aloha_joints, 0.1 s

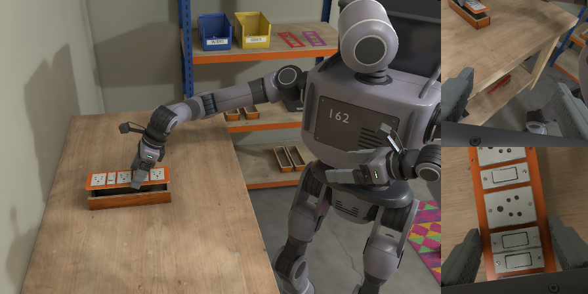R joints 49 58 -32 91 -136 96 57, 520 -498 88, 33 -33 -89, -71 -71 1, 80. L joints 50 26 -21 121 -79 87 -18, 347 52 257, -8 -88 -46, -100 9 -1, 94. Torso joints 378. Camera 1173 303 852, -67 -50 -55, -60 80 0
[0.875, 0.459, -0.366, 2.117, -1.386, 1.525, -0.318, 1.00, 0.852, 1.009, -0.564, 1.585, -2.382, 1.683, 1.001, 0.85, 0.378]

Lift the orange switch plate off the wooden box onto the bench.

[0.874, 0.460, -0.366, 2.118, -1.385, 1.525, -0.318, 1.00, 0.858, 1.009, -0.563, 1.588, -2.382, 1.690, 1.000, 0.79, 0.378]
